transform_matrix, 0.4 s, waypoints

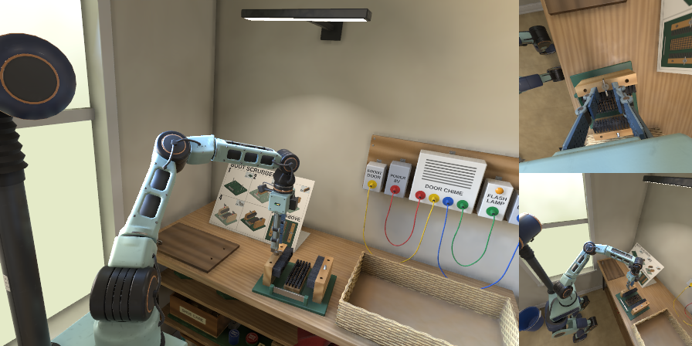R 547 -153 922, 0 1 -100, 100 3 0, 32. Base. Camera -382 -436 1481, 88 35 -32, 39 -92 8
matrix: -0.028 1.000 -0.003 0.547 1.000 0.028 0.007 -0.153 0.007 -0.003 -1.000 0.922; gripper: 0.032
base: 0.000 0.000 0.000

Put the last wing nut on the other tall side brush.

matrix: -0.289 0.957 -0.004 0.534 0.957 0.289 0.007 -0.071 0.008 -0.001 -1.000 0.942; gripper: 0.054
